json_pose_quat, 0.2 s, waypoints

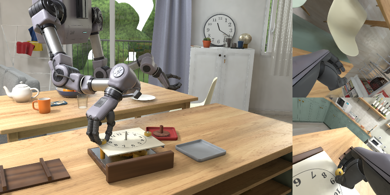R 487 -560 943, 1 0 -100, -44 -90 0, 18, tips 15 29 124, 22 63 125, 5 61 125, -12 43 56, -28 40 51. L 558 308 999, 84 55 4, -3 -2 100, 17, tips 15 -31 124, 22 -62 125, 5 -63 125, -12 -63 121, -32 -64 109. Base. Camera 891 -1374 1301, -29 93 -23, 95 31 2
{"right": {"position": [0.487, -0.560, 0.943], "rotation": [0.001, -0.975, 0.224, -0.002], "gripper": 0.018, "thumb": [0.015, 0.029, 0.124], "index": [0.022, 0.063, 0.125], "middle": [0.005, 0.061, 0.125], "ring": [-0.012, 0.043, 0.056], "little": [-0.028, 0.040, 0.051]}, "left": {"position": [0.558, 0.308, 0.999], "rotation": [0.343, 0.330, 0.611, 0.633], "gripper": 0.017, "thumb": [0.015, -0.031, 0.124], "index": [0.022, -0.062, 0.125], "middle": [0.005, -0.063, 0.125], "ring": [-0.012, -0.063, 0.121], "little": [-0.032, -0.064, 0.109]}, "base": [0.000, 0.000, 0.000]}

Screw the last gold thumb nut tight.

{"right": {"position": [0.488, -0.561, 0.943], "rotation": [0.001, -0.974, 0.225, -0.002], "gripper": 0.021, "thumb": [0.015, 0.027, 0.124], "index": [0.022, 0.065, 0.125], "middle": [0.005, 0.063, 0.125]}, "left": {"position": [0.558, 0.308, 0.998], "gripper": 0.016, "index": [0.021, -0.062, 0.125], "middle": [0.005, -0.064, 0.125], "little": [-0.032, -0.063, 0.109]}}
